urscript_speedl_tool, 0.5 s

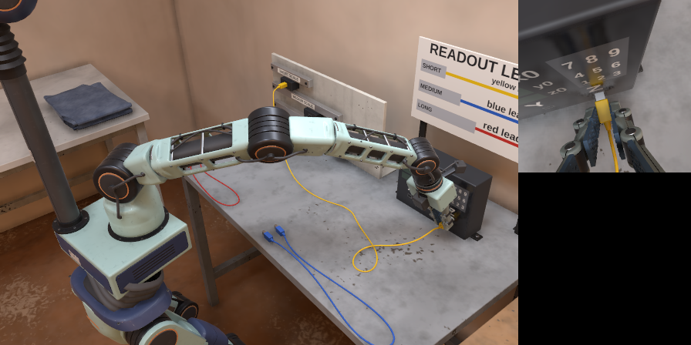R 410 860 974, 37 90 25, 55 0 -84, 16. Base. Camera 919, -5 56 82, 100 8 0

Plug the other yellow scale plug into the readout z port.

speedl(in_tool([0.023, 0.000, 0.012, 0.00, 0.00, -0.01]), a=5)
rq_move(254)
set_base([0.000, 0.000, 0.000])
